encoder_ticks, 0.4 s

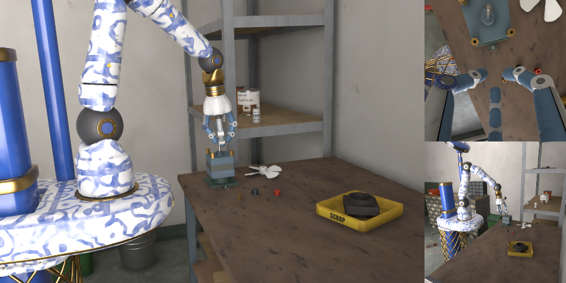R joints -20 7 1 125 7 40 59, 410 155 172, 12 13 -98, 73 -68 0, 27, tips 0 -22 147, 19 10 147, -19 11 147. Torso joints 513. Base. Camera 117 -959 420, 22 95 -21, 97 -24 -5
1818,2122,2059,3465,2124,2503,2724,27,0,-22,147,19,10,147,-19,11,147,513,0,0,2048

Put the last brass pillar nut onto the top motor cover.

1905,2181,2088,3441,2078,2523,2176,28,0,-22,147,20,10,146,-19,11,146,513,0,0,2048
